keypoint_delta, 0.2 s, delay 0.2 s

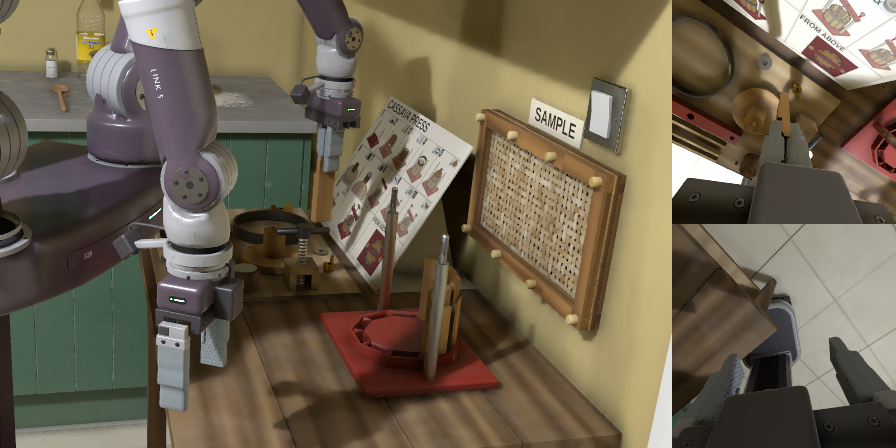R -118 481 866, 0 100 0, -26 0 -96, 94. L 16 420 1539, -2 100 1, 62 2 -78, 7. Base. Camera 624, 2 33 94, 100 -7 0

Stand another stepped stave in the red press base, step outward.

R500500499500500501500501501 L588498419489500501515500498 B500500500
